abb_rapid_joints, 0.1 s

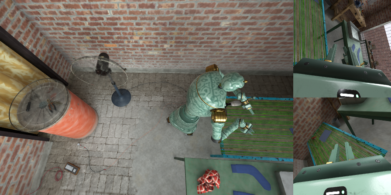R joints 16 31 -32 114 5 -90 -67, 524 -292 942, 80 -36 -48, -54 -78 -32, 19. L joints 49 14 -63 110 33 -65 -82, 492 -106 1052, 63 -66 -41, -28 -69 67, 34. Torso joints 379. Base. Camera -495 -583 2359, -7 40 -91, 100 8 -4
T_ROB_R: MoveAbsJ [16.2,30.8,-32.0,114.3,4.8,-90.3,-67.3], vmax, fine, tool0;
T_ROB_R: g_MoveTo 18.9;
T_ROB_L: MoveAbsJ [48.6,13.8,-62.9,109.9,32.9,-64.8,-81.5], vmax, fine, tool0;
T_ROB_L: g_MoveTo 33.8;
Set_torso [378.7];
Set_base [0.0,0.0,0.0];

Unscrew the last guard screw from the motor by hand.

T_ROB_R: MoveAbsJ [16.6,25.1,-34.6,115.9,-3.7,-90.0,-61.8], vmax, fine, tool0;
T_ROB_L: MoveAbsJ [48.6,14.3,-57.3,114.4,35.4,-66.6,-76.5], vmax, fine, tool0;
Set_base [0.2,0.0,0.0];
